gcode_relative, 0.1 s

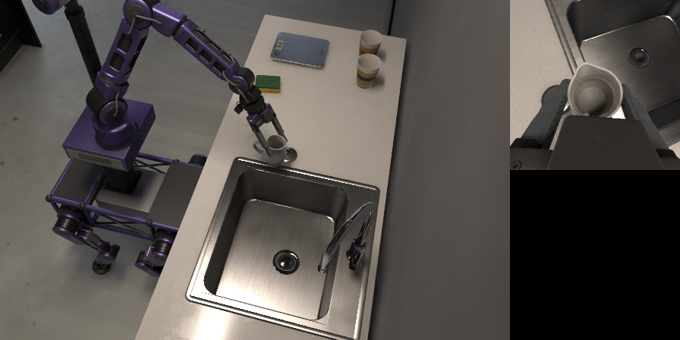R 606 1 296, 55 -27 -79, -44 -90 1, 61. Camera 776 -946 1533, -14 55 -82, 97 26 1

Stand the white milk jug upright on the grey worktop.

G91 G1 X-4.5 Y23.2 Z0.2 A-0.1 B0.0 C3.2 S51.4
